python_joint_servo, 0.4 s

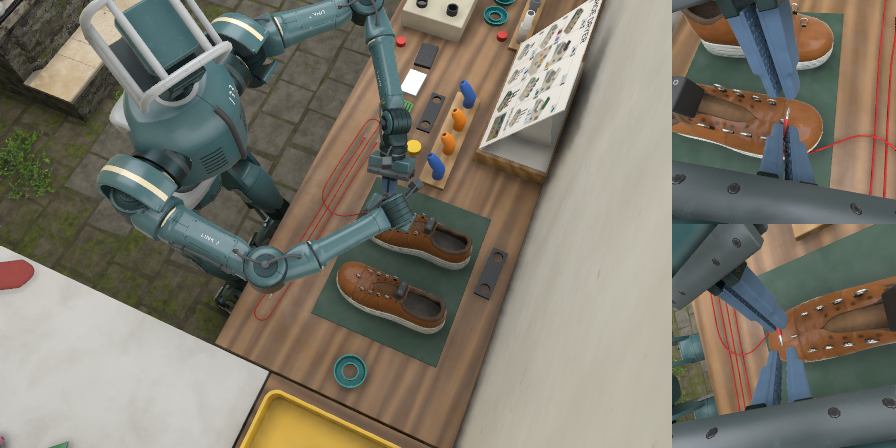R joints 82 6 -85 61 -76 81 -33, 496 68 135, -23 35 -91, 97 -1 -25, 8. L joints 97 50 -117 104 -71 33 -53, 486 118 112, 20 -59 -79, -97 -2 -24, 5. Torso joints 397. Base. Camera 676 -530 1392, -20 38 -90, 90 43 -2
right.servo_j([1.434, 0.100, -1.483, 1.071, -1.319, 1.413, -0.580])
right.gripper.move(0.008)
left.servo_j([1.698, 0.865, -2.037, 1.823, -1.237, 0.575, -0.922])
left.gripper.move(0.005)
torso.move(0.397)
base.move(0.000, 0.000, 0.000)

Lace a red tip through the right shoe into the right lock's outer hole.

right.servo_j([1.310, 0.234, -1.399, 1.185, -1.299, 1.220, -0.675])
right.gripper.move(0.009)
left.servo_j([1.676, 0.786, -2.005, 1.690, -1.121, 0.735, -0.962])
left.gripper.move(0.000)
